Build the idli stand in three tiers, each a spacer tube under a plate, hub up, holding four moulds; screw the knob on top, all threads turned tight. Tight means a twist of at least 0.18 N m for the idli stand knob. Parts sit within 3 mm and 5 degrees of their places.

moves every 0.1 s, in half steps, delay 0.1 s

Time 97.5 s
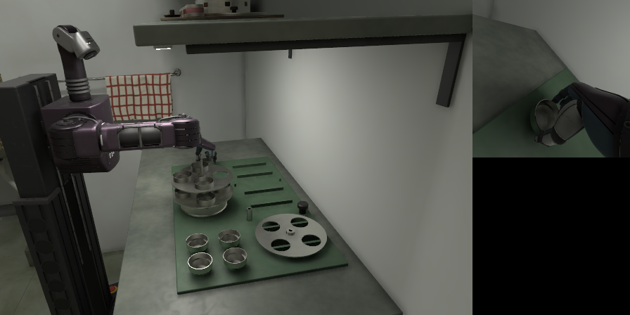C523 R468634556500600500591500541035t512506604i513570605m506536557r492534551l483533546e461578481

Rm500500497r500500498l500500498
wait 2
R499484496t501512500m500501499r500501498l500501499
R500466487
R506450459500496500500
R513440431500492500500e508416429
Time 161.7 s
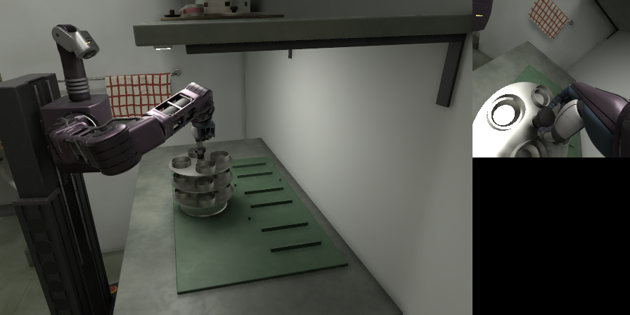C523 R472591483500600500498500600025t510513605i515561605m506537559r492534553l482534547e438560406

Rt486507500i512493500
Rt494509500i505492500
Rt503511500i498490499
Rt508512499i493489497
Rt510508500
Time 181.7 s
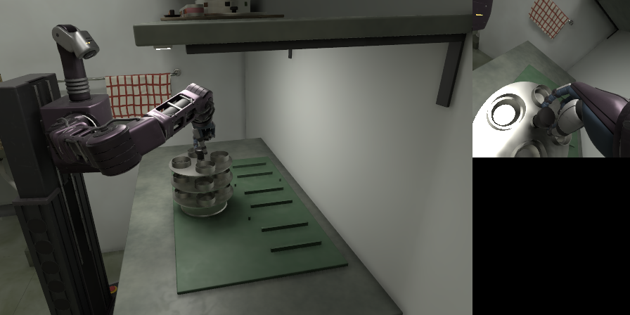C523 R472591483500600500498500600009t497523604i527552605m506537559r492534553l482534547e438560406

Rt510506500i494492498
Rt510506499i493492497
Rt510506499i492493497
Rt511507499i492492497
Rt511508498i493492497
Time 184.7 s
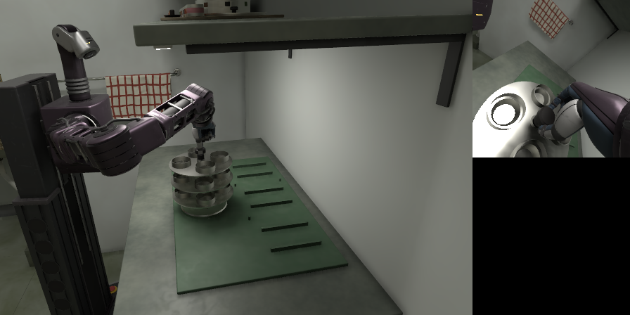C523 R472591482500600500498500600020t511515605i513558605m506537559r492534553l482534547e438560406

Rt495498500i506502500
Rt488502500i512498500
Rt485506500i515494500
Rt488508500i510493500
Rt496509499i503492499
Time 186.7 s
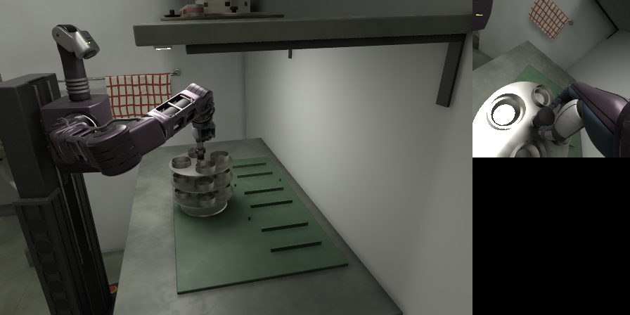C523 R472591483500600500498500600022t511514605i512560606m506537559r492534553l482534547e438560406

Rt491501500i510500500
Rt485504500i514496500
Rt485507500i513493500
Rt493508499i507492499
Rt501511500i499490499
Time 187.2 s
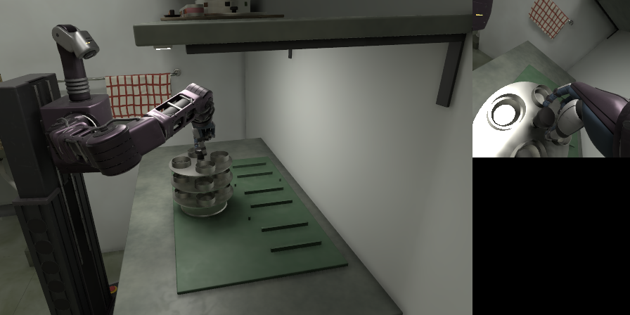C523 R472591483500600500498500600018t496517605i528557606m506537559r492534553l482534547e438560406

Rt507512500i494489498
Rt510508500i494491498
hold
Rt509506499i494492497
Rt510506499
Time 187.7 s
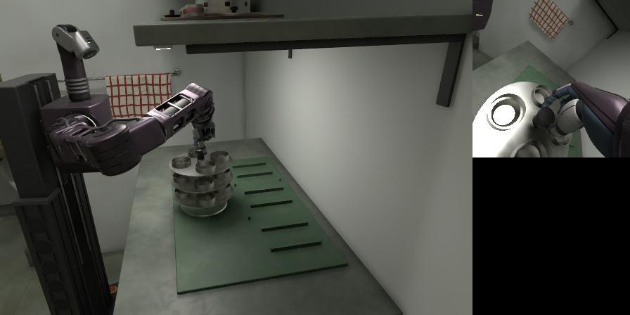C523 R472591483500600500498500600010t499522605i526552606m506537559r492534553l482534547e438560406

Rt511506499i493493497
Rt511507499i492493497
Rt511508498i492492497
Rt511510498i494491497
Rt510511498i496490497
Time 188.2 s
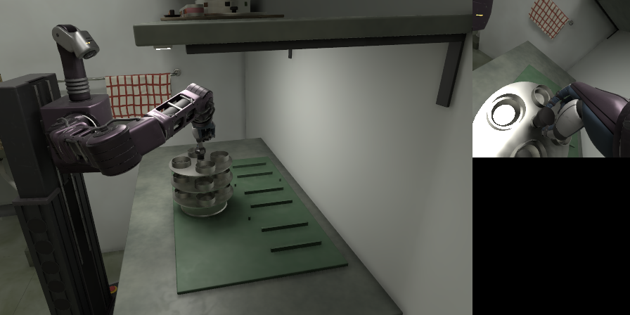C523 R472591483499600500498500600018t507517605i517556606m506537559r492534553l482534547e438560406

Rt505500500i497500500
Rt503498500i498503500
Rt501496500i499505500
Rt499497500i501504500
Rt493499500i507501500
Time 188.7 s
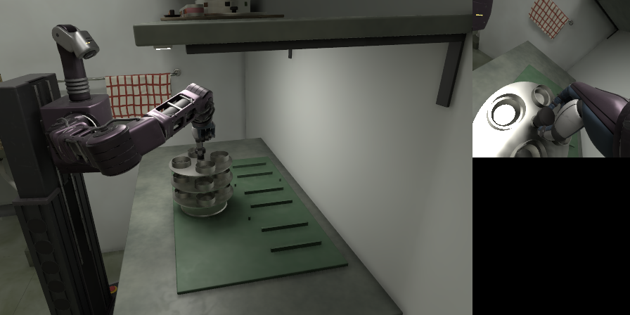C523 R472591483500600500498500600023t512513605i513560606m506537559r492534553l482534547e438560406

R499500503t487503500i513497500
Rt485507500i514494500
Rt490508499i510493499
Rt498510500i502491499
Rt505511500i496489498
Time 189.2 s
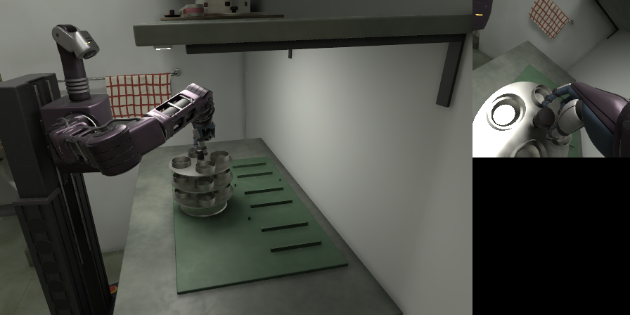C523 R472591483500600500498500600015t496519605i529555605m506537559r492534553l482534547e438560406

Rt508512499i493489497
Rt509507500i494491498
Rt509506500i494492498
Rt510506499i494492497
Rt511506499i493492497
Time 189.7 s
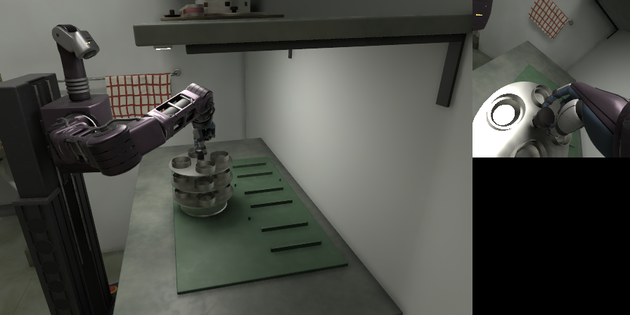C523 R472591483499600500498500600011t499522605i525553606m506537559r492534553l482534547e438560406

Rt512507499i493492497
Rt512508498i493492497
Rt511509498i493491497
Rt510510498
Rt509511498i497490497
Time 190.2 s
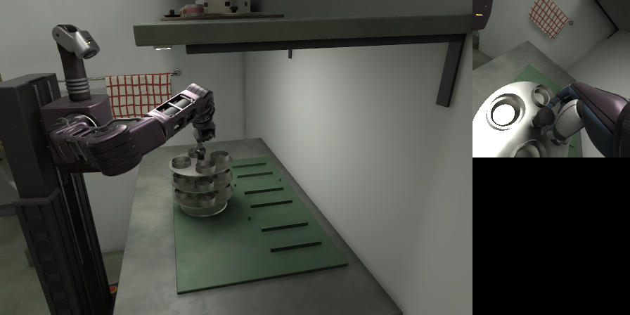C523 R472591483499600500498500600018t508517605i516557606m506537559r492534553l482534547e438561406

Rt504499500i498501500
Rt502496500i498504500
Ri500505500
Rt496498500i505503500
Rt489501500i511499500
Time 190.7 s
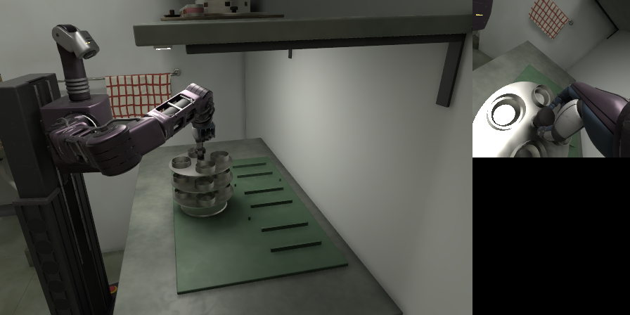C523 R472591483500600500498500600024t512513605i513561606m506537559r492534553l482534547e438560406

Rt485505500i514495500
Rt487507500i512493500
Rt495509499i505492499
Rt503511499i498490498
Rt508512499i494488497
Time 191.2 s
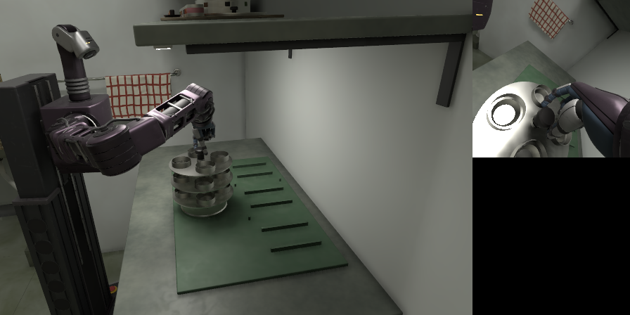C523 R472591483500600500498500600013t496521605i528554605m506537559r492534553l482534547e438560406

Rt509507500i494491498
Rt509506500i494492498
Rt509506500i494492498
Rt510506499i494492497
Rt511507499i493493497
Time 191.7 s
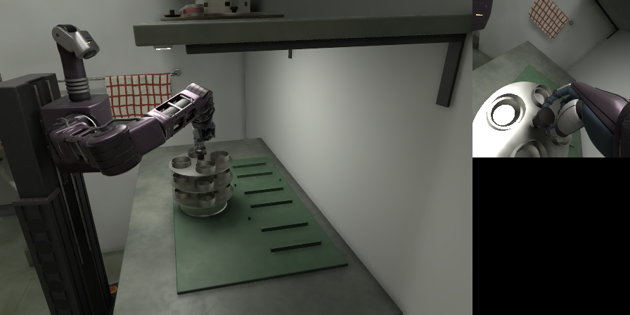C523 R472591483500600500498500600012t500521605i525553606m506537559r492534553l482534547e438560406

R498500501t511508499i492493497
Rt512509498i493492497
Rt511510498i494491497
Ri496490497
Rt504500500i496500500
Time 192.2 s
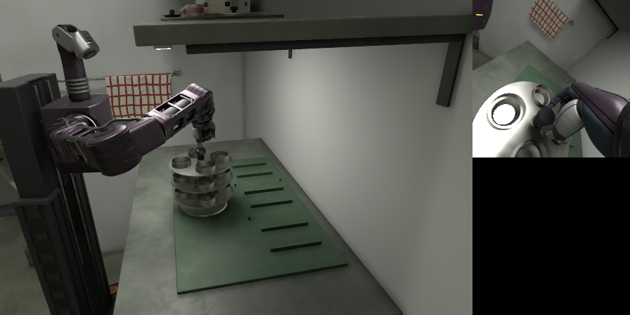C523 R472591482500600500498500600018t509517605i515557605m506537559r492534553l482534547e438561406

Rt502498500i498503500
Rt502496500i500505500
Rt499497500i503503500
Rt492500500i508501500
Rt486504500i513496500
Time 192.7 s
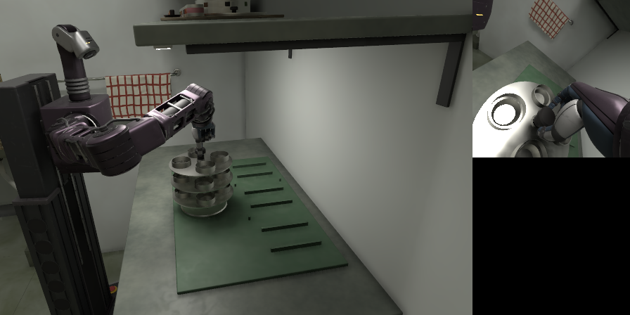C523 R472591482500600500498500600024t511513605i514561606m506537559r492534553l482534547e438561406

Rt485507500i514494500
Rt492508500i509493500
Rt500510500i501491499
Rt507512500i495489498
Rt508511499i493489497
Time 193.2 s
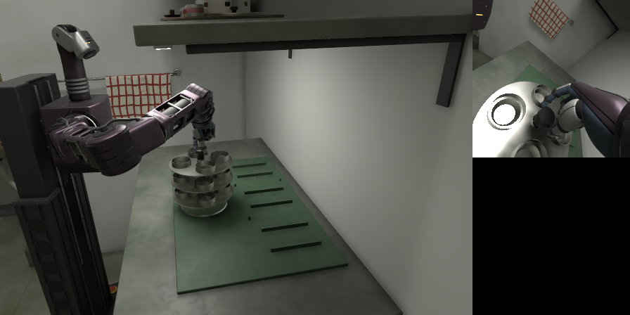C523 R472591482500600500498500600011t497522605i528553605m506537559r492534553l482534547e438560406

Rt509506500i494491498
hold
Rt510506499i493492497
Rt510506499i492492497
Rt511507498i492492496
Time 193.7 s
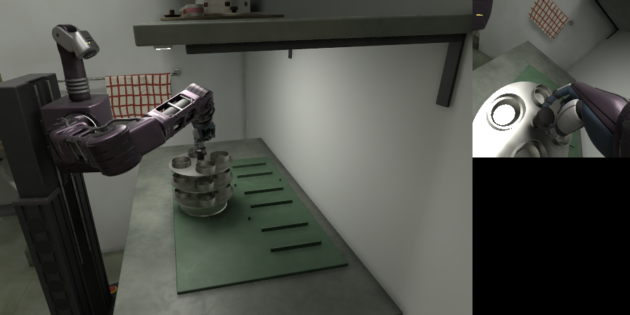C523 R472591483499600500498500600013t501521605i524554606m506537559r492534553l482534547e438561406

Rt511508498i493491497
Rt511509498i494491497
Ri495490497
Rt508511497
Rt503499500i498502500
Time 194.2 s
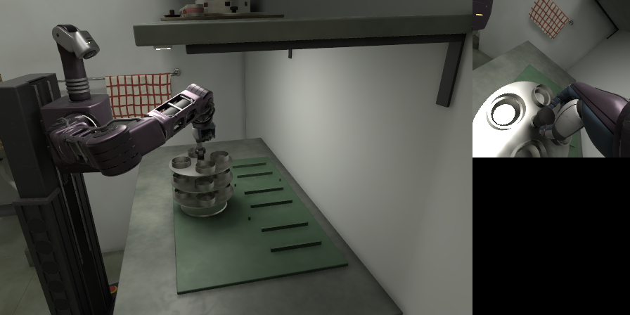C523 R472591483500600500498500600018t511517605i514557606m506537559r492534553l482534547e438561406

Rt501496500i499505500
Rt499496500i501504500
Rt494498500i506502500
Rt488502500i512498500
Rt485506500i515495500
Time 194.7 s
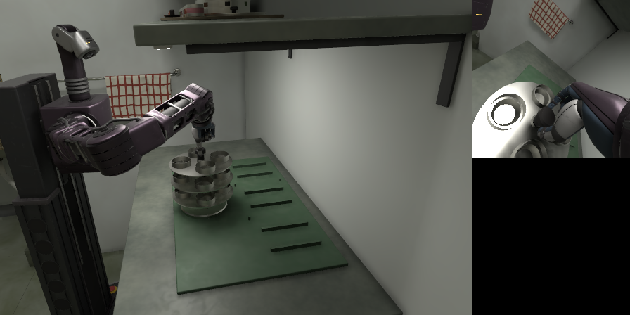C523 R472591482500600500498500600024t509513605i516561606m506537559r492534553l482534547e438561406

Rt489508500i511493500
Rt496509499i503492499
Rt504511499i496489498
Rt507512499i493488497
R499500503t509507500i494491498
Rt509506500
